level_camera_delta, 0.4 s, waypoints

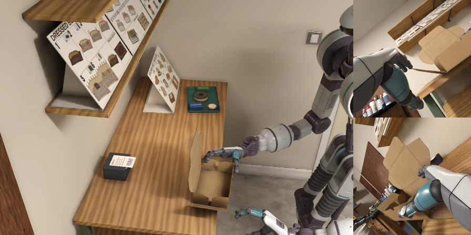R 235 1251 1375, -20 11 -97, -96 -24 17, 119, tips 35 13 157, 30 158 132, 11 161 130. L 275 1265 1045, -89 43 16, 39 90 -21, 101, tips 22 2 153, 30 -118 155, 5 -119 154. Base. Camera 2149, 0 57 82, 100 0 0

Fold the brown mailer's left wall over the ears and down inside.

R499504500498499497500t500501500m495499502 L461538502501499501501t500499500i500500499m500500500 B500500500
